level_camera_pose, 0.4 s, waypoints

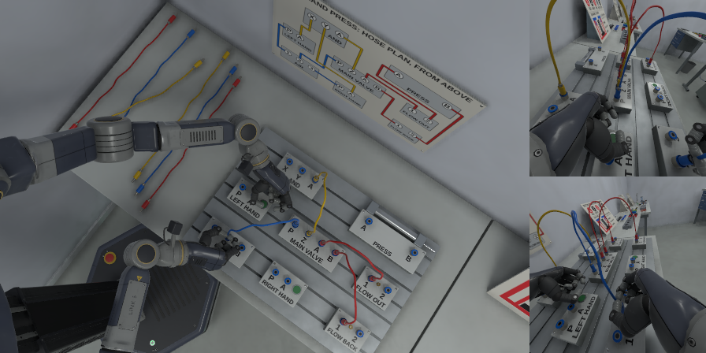R -84 1166 86, 47 68 57, 78 0 -63, 0, tips 20 39 105, 21 50 106, 6 43 70, -10 40 62, -21 40 56. L 10 1186 154, -24 71 -66, -97 -11 23, 13, tips 17 -27 106, 17 -67 108, 6 -43 74, -10 -41 66, -21 -39 59. Base. Camera 1237, 0 98 20, 100 0 0
R479791272547568557578500437000t500500500i500500500m500500500r500500500l500500500 L502797288476571434403489523013t500500500i500500500m500500500r500500500l500500500 B500500500

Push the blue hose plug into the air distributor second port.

R479794270546569556578500437000t499509497i500492497m500500496r500500496l500501497 L503797289476571434403489523013
